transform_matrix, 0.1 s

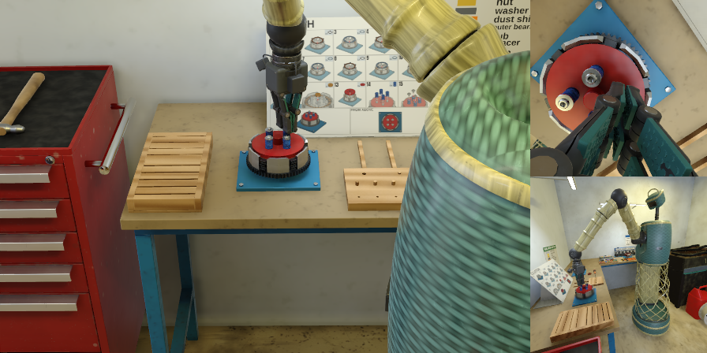R 571 -713 120, 1 1 -100, -64 -77 -1, 1. Base. Camera 103 688 895, 30 -80 -53, -94 -34 -3
matrix: 0.766 -0.643 0.008 0.571 -0.643 -0.765 0.009 -0.713 0.000 -0.012 -1.000 0.120; gripper: 0.001
base: 0.000 0.000 0.000

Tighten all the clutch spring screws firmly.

matrix: 0.764 -0.646 0.006 0.570 -0.646 -0.764 0.009 -0.713 -0.001 -0.011 -1.000 0.110
base: 0.000 0.000 -0.001
